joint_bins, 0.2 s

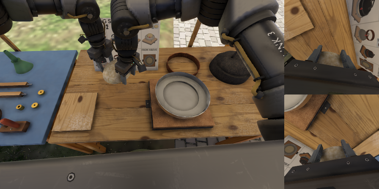R joints 105 -3 -107 89 -70 13 131, 502 31 157, 4 5 -100, -79 61 0, 60. L joints 105 14 -115 81 -70 22 29, 585 141 157, -4 -5 -100, 79 -61 -1, 61. Torso joints 686. Base. Camera 120 -5 607, 53 -4 -85, -7 -100 0

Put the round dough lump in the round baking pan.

128 128 128 128 128 128 128 138 128 128 128 128 128 128 128 140 128 129 128 124
